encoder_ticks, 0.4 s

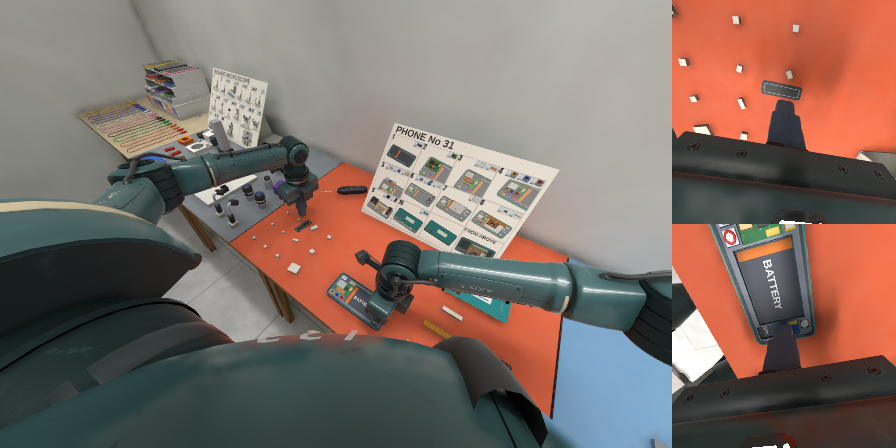R joints 75 7 -107 97 -108 73 14, 341 44 25, 0 1 -100, 99 -15 0, 0. L joints 60 55 -69 79 74 -83 -84, 503 376 64, 0 0 -100, 96 -29 0, 0. Torso joints 392. Base. Head 28 47. Camera 99 38 559, 60 32 -73, 47 -88 0
2904,2123,829,3154,824,2881,2209,0,2728,2670,1264,2950,2890,1103,1090,0,392,0,0,2048,2370,2582

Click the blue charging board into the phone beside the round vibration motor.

2899,2122,826,3150,818,2877,2211,0,2728,2670,1264,2950,2890,1104,1090,0,392,0,0,2048,2370,2582
